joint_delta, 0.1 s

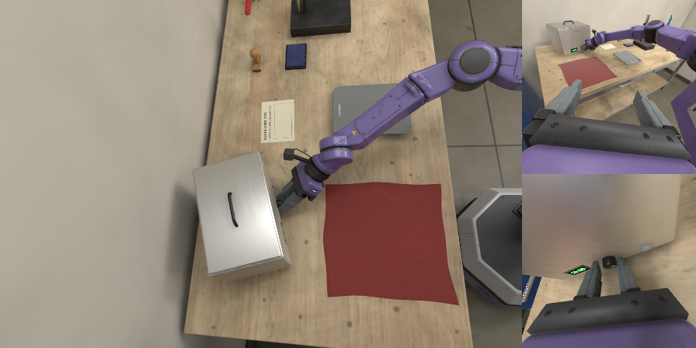R joints 89 66 68 56 105 18 19, 689 -624 34, 81 -14 -56, -43 -80 -42, 31. L joints 124 65 68 143 121 17 -30, 351 -10 251, 17 -93 -32, -98 -16 -8, 94. Torso joints 752. Camera 776 -348 937, -10 -39 -92, -74 64 -19

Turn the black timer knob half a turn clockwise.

R604467348526244526726500 L500500500500500500500500
